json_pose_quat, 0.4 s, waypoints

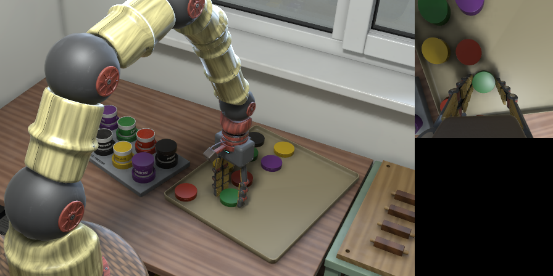R 591 89 27, -1 0 -100, 0 -100 0, 57. Base. Camera -318 -705 1117, 57 56 -60, 71 -70 2
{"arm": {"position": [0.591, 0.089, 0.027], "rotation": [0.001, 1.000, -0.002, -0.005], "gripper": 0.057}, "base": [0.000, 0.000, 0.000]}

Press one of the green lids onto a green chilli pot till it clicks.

{"arm": {"position": [0.591, 0.103, 0.057], "rotation": [0.000, 1.000, -0.003, -0.005], "gripper": 0.050}, "base": [0.000, -0.001, 0.000]}
